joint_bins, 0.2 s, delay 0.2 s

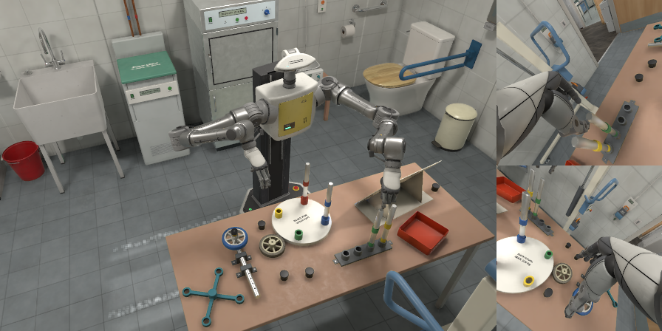R joints -13 88 40 129 -95 82 -144, 404 -392 1048, 0 0 -100, 100 0 0, 104, tips 9 -10 133, 25 112 135, 7 113 135, -11 113 131. L joints 86 27 -57 70 72 -66 19, 803 -39 1051, 3 -3 -100, -76 65 -4, 26, tips 14 -21 134, 17 -80 135, 7 -47 80, -11 -43 71. Torso joints 650. Base. Camera 1473 -1021 2207, -66 35 -66, 50 87 -3

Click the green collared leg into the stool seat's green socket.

128 128 128 128 128 128 128 255 128 128 128 128 128 128 128 128 128 128 128 128 127 128 128 128 127 129 128 64 128 128 128 128 128 128 128 128 128 128 128 128 128 128 128 128
